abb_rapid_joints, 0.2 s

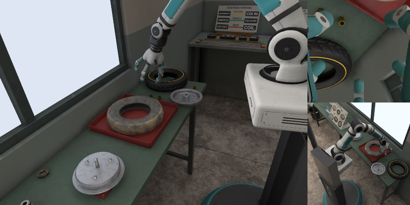R joints 23 31 108 2 20 6, 613 -233 165, 33 -13 -94, 80 -49 35, 110, tips 0 -63 147, 60 -19 147, 37 51 147, -37 50 147, -60 -19 147. Torso joints 755. Base. Camera 289 758 611, 26 -82 -51, -96 -26 -6
MoveAbsJ [23.2,31.4,108.0,1.8,20.0,6.1], vmax, fine, tool0;
g_MoveTo 109.5;
Set_thumb [0.0,-63.0,146.6];
Set_index [59.8,-19.4,146.6];
Set_middle [36.9,51.1,146.6];
Set_ring [-36.6,50.4,146.6];
Set_little [-59.6,-19.4,146.6];
Set_torso [755.2];
Set_base [0.0,0.0,0.0];

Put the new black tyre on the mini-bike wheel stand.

MoveAbsJ [27.6,33.1,105.1,-0.5,20.8,6.3], vmax, fine, tool0;
g_MoveTo 110.1;
Set_thumb [0.0,-62.8,146.6];
Set_index [59.9,-19.9,146.5];
Set_middle [37.5,51.3,146.9];
Set_ring [-36.8,50.7,146.6];
Set_little [-60.3,-19.1,146.5];
